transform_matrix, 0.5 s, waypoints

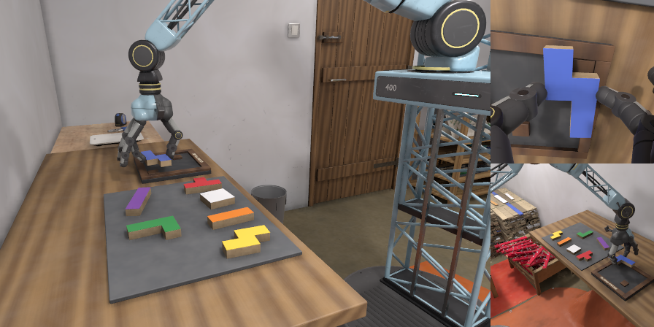R 752 -395 69, 1 -1 -100, 100 -5 1, 58, tips 0 -42 176, 30 95 176, 0 39 178, -30 95 176. Camera 989 606 357, -45 -84 -31, -88 48 -2
matrix: 0.047 0.999 0.013 0.752 0.999 -0.047 -0.005 -0.395 -0.004 0.013 -1.000 0.069; gripper: 0.058; thumb: 0.000 -0.042 0.176; index: 0.030 0.095 0.176; middle: 0.000 0.039 0.178; ring: -0.030 0.095 0.176

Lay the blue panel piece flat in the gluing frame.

matrix: 0.115 0.993 0.016 0.748 0.993 -0.114 -0.013 -0.415 -0.011 0.018 -1.000 0.064; gripper: 0.043; thumb: 0.000 -0.031 0.174; index: 0.030 0.096 0.176; middle: 0.000 0.023 0.175; ring: -0.030 0.096 0.176
